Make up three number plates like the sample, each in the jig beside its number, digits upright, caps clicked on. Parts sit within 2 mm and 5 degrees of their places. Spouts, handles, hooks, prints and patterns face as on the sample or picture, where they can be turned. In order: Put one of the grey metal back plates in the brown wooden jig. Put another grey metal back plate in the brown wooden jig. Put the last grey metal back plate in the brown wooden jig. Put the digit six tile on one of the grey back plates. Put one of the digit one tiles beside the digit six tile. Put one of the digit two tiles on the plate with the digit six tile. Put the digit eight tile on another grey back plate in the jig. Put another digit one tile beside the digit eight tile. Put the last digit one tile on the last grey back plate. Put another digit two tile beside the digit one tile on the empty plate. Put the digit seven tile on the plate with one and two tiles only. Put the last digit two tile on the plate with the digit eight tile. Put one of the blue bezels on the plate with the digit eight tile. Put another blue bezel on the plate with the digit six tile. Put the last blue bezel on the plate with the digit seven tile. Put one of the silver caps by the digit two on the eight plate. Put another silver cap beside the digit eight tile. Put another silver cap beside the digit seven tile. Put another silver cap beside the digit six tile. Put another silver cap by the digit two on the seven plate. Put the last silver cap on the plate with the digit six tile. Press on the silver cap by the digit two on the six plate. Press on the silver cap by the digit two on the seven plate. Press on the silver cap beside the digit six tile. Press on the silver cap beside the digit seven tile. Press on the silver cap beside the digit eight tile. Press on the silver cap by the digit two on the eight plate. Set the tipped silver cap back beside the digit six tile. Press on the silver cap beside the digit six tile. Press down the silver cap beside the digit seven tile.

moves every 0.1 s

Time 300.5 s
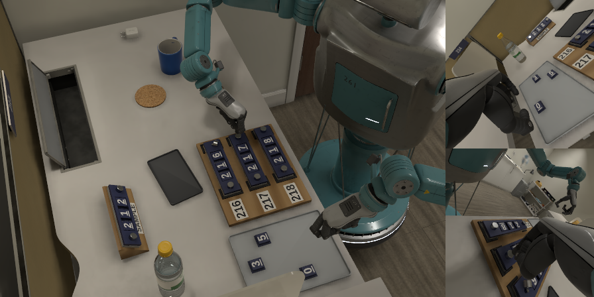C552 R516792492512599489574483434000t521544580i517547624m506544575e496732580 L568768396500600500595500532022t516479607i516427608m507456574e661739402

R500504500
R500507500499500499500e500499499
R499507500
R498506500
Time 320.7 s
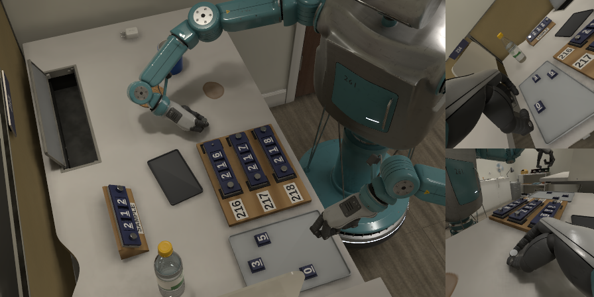C552 R491805511559571539555500417008t517527625i516554626m506545563e494745555 L568769396500600500595500532022t516479607i516427608m507456574e661739402

Rt500503499i500497499
Rt500499500i500501500
Rt500498500
Rt500498500i500503500
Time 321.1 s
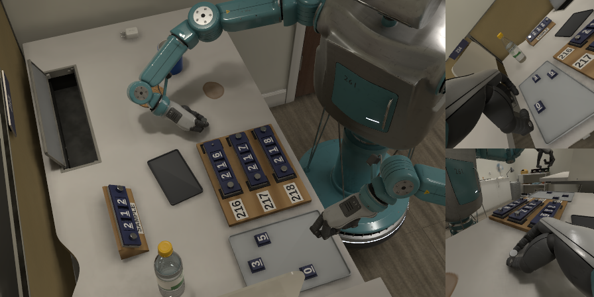C552 R491805511559571539555500417010t518525625i517554625m506545563e494745555 L568769396500600500595500532022t516479607i516427608m507456574e661739402

Rt500498500i499503500
Rt499495500i498509500m500500502
Rt498491500i498519500m500501504
Rt497491500i498521500m500500505
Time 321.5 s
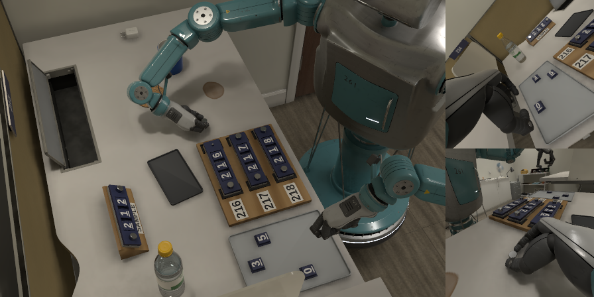C552 R491805512559571539555500417016t518521625i516558624m506545565e494745555 L568769396500600500595500532022t516479607i516427608m507456574e661739402

Rt496493500i498521500m500498508
Rt496495499i498515499m500498506
R500502500t497504500i499507501m500499506
Rt498508499i500499501
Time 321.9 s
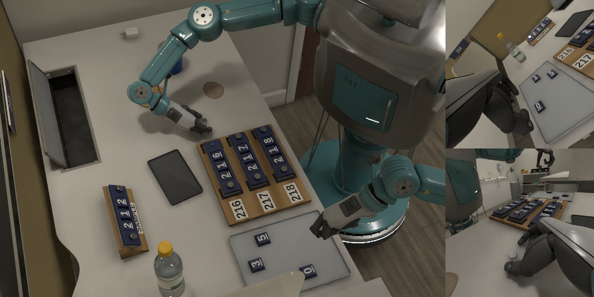C552 R491805512559571539555500417029t517516624i515577624m506543573e494745555 L568769396500600500595500532022t516479607i516427608m507456574e661739402

Rt499515498i501490500m500500499
R499501500t500519497i502484498m500500497
R496493499500500502500t500515497
R493483496498500504500t500511498i501489498m500500497
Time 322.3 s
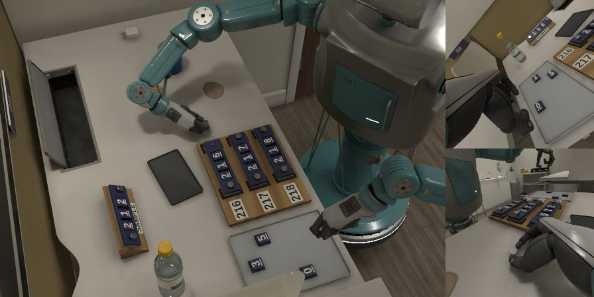C552 R490804511558571539555500417005t516534622i517563623m506544571e493744555 L568769396500600500595500532022t516479607i516427608m507456574e662739402

R494478496493500511500t498490502i498507502m500500502
R498479498488500518500t499487503
R501482501485500522500m500499503
R503485502484500523500m500500502
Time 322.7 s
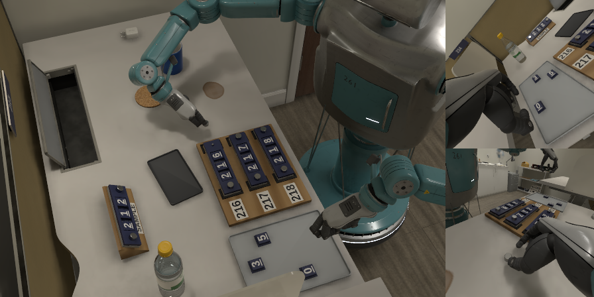C552 R488797510539588527555501417016t515525624i515569625m507543573e493735569 L568769396500600500595500532022t516479607i516427608m507456574e661739402

R503487502484500523500
R504488502485500522500t500499500
R504490502486500520500
R503492502489499516500
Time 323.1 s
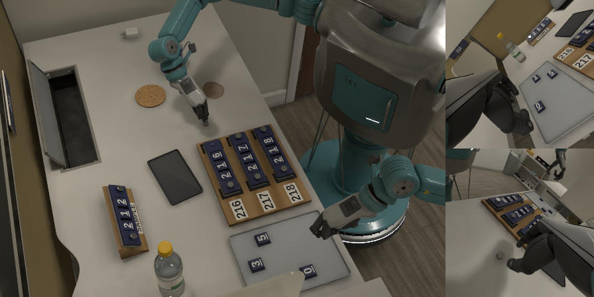C552 R489792510508599506555501416018t515524624i515570625m507543574e499732588 L568769396500600500595500532022t516479607i516427608m507456574e662739402

R502495501493499509500
R501498500497500503500
hold
hold
hold
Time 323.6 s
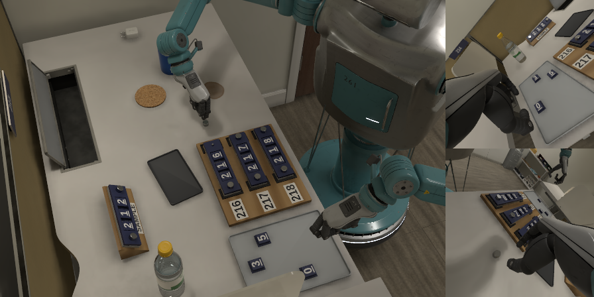C552 R489791510500600500555500417018t515524624i515570625m507543574e501732592 L568769396500600500595500532022t516479607i516427608m507456574e662739402

hold
R500501500
R500501501
hold
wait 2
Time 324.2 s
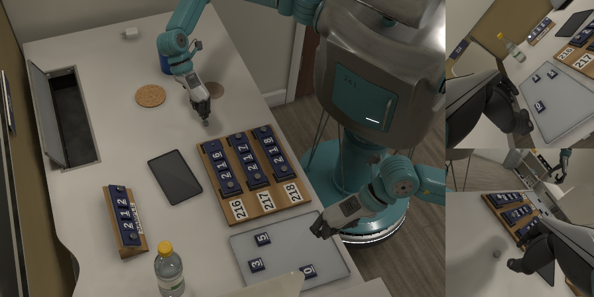C552 R489791510500600500555500417018t515524624i515570625m507543574e501732592 L568769396500600500595500532022t516479607i516427608m507456574e662739402

R501501501501496500500t500501500i500499500
R502501501501491500500t500506499i501494499m500500499
R504501502500484500500t500501500i500499500m499500500
R505501504500479500500t500507499i501494499m500500499
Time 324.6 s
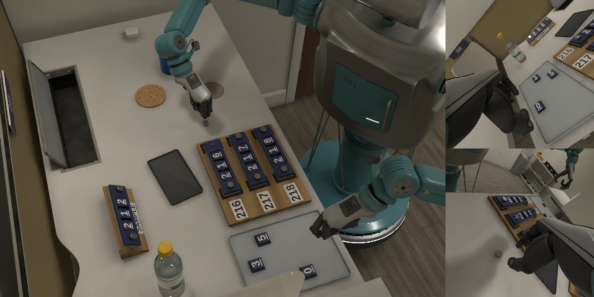C552 R490791511500600500566500425013t515527624i516567625m506543573e500732590 L568769396500600500595500532022t516479607i516427608m507456574e662739402

R506502504500475500500t500499501i500501501m500500501
R506504504500474500500t500503500i500497500m500501500e493498484
R505511504500477500500t499497501i499502501m500500501
R504517503500481500500t500498500
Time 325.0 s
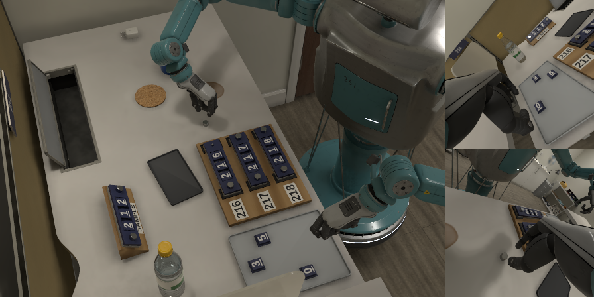C552 R492793512499600500588500453012t515528624i516566625m506544574e497732584 L568769396500600500595500532022t516479607i516427608m507456574e661739402

R503519502501489500500
R501516500501496500500i500501500
R500509500
hold
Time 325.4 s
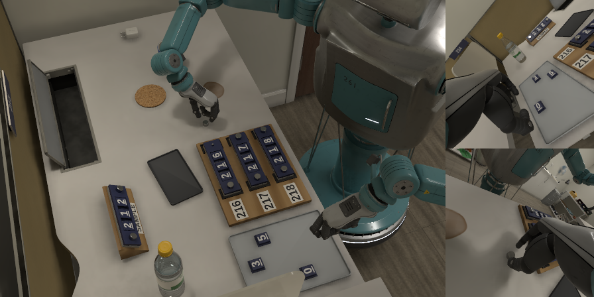C552 R493800513500600501592500462015t515526624i515567626m506543574e496734580 L568769396500600500595500532022t516479607i516427608m507456574e661739402

hold
R500500500
R500501500
R500504499499500500500
R499507498
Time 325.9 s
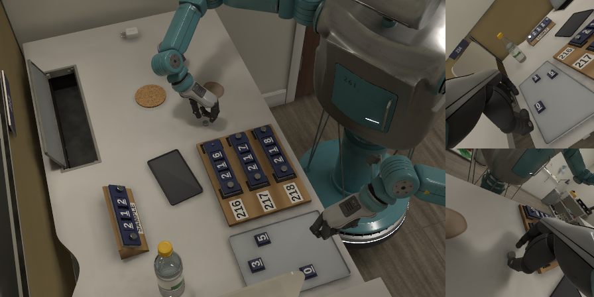C552 R493801513500600500592500462015t515526624i515568626m506543574e496734581 L568769396500600500595500532022t516479607i516427608m507456574e661739402

R499509498
R500510499
R500509500
R500506500
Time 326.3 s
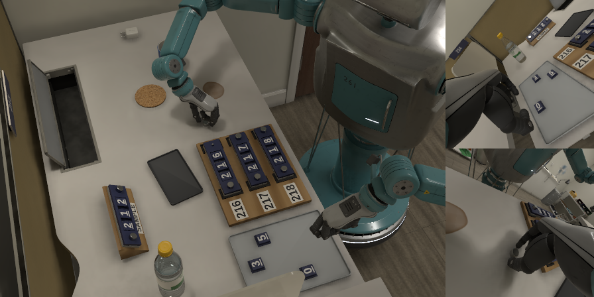C552 R493805512500600500592500462015t515526624i515568626m506543574e496735579 L568769396500600500595500532022t516479607i516427608m507456574e661739402

hold
R499502500500499500500
hold
hold
